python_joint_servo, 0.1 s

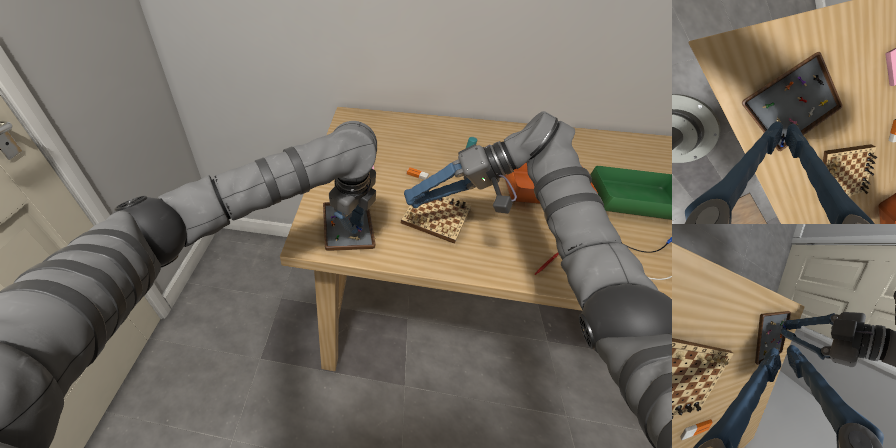R joints 59 8 -25 47 -139 112 130, 675 -25 145, -8 79 -61, -50 50 71, 11. L joints 65 21 -68 79 86 -106 -30, 653 97 61, 26 0 -97, 87 -42 23, 6. Camera 99 17 629, 68 15 -71, 21 -98 0
right.servo_j([1.037, 0.142, -0.438, 0.828, -2.425, 1.963, 2.274])
right.gripper.move(0.011)
left.servo_j([1.131, 0.361, -1.191, 1.380, 1.506, -1.847, -0.519])
left.gripper.move(0.006)

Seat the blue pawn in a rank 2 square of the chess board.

right.servo_j([0.994, 0.138, -0.435, 0.877, -2.429, 1.945, 2.298])
left.servo_j([1.075, 0.410, -1.134, 1.458, 1.458, -1.760, -0.032])
left.gripper.move(0.004)
